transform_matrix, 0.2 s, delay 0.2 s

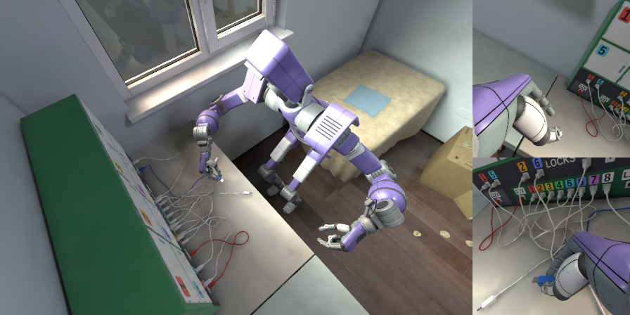R 470 -95 50, -24 70 -68, 95 3 -30, 4, tips 15 32 124, 16 57 126, 7 45 65, -10 42 58. L 359 402 163, 42 -73 -54, -86 -50 0, 12, tips 15 -27 124, 15 -66 126, 7 -43 74, -10 -40 66. Base. Camera 674 400 1006, -30 -45 -84, -76 64 -7
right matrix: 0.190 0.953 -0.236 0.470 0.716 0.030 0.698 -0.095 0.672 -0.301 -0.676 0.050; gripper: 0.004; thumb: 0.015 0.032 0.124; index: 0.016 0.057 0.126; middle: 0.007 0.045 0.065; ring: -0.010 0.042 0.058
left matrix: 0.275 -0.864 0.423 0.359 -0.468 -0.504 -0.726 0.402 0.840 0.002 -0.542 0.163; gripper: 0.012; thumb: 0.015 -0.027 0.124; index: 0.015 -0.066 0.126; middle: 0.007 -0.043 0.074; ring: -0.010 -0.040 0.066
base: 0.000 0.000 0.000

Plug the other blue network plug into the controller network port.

right matrix: 0.462 0.880 -0.116 0.474 0.642 -0.241 0.728 -0.108 0.613 -0.410 -0.676 0.053; gripper: 0.000; thumb: 0.015 0.040 0.122; index: 0.017 0.049 0.123
left matrix: 0.277 -0.863 0.423 0.359 -0.468 -0.506 -0.725 0.402 0.839 0.003 -0.543 0.163; gripper: 0.013; thumb: 0.015 -0.027 0.125; middle: 0.007 -0.044 0.074
base: 0.000 0.000 0.001
